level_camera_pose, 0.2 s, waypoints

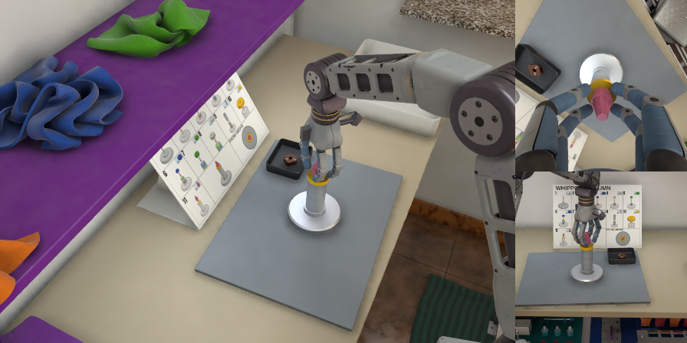R 139 802 815, 1 100 -1, 37 -1 -93, 28, tips 18 -22 146, 18 22 146, -18 22 147, -18 -21 146. Base. Camera 1821, 0 71 71, 100 1 0
R535701454501600499537499407028t500500500i500500500m500500500r500500500 B500500500

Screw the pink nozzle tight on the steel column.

R535701454501600499535499406027t500501500m500497499
